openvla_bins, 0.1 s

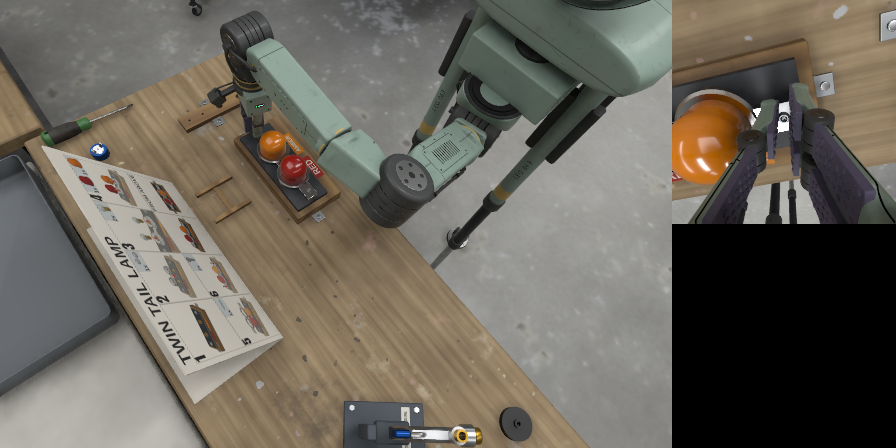R -178 -214 944, -11 41 90, -42 -84 33, 8. Camera 1714, 11 -42 -90

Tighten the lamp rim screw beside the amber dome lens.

128 128 128 128 128 129 0
